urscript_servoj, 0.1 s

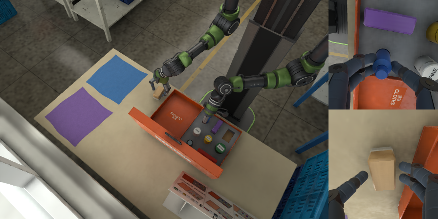R joints 14 -15 96 -38 -60 -94, 402 -351 845, 20 3 -98, -14 99 0, 52, tips 0 -35 145, 12 34 147, -12 35 147. L joints -46 -4 91 -32 -65 -121, 391 -31 872, -3 -1 -100, 100 8 -3, 22, tips 0 20 145, 12 -20 146, -12 -19 146. Torso joints 785. Base. Camera 949 88 1964, -37 -27 -89, -60 80 1
servoj([0.2428, -0.2566, 1.6686, -0.6716, -1.0483, -1.6384]) # right
rq_move(149) # right
set_thumb([0.000, -0.035, 0.145]) # right
set_index([0.012, 0.034, 0.147]) # right
set_middle([-0.012, 0.035, 0.147]) # right
servoj([-0.8065, -0.0633, 1.5902, -0.5619, -1.1265, -2.1056]) # left
rq_move(211) # left
set_thumb([0.000, 0.020, 0.145]) # left
set_index([0.012, -0.020, 0.146]) # left
set_middle([-0.012, -0.019, 0.146]) # left
set_torso([0.785])
set_base([0.000, 0.000, 0.0000])

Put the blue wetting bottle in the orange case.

rq_move(150) # right
set_middle([-0.012, 0.034, 0.147]) # right
servoj([-0.8077, -0.0624, 1.5831, -0.5637, -1.1218, -2.1010]) # left
rq_move(241) # left
set_thumb([0.000, 0.009, 0.141]) # left
set_index([0.012, -0.011, 0.144]) # left
set_middle([-0.012, -0.009, 0.142]) # left
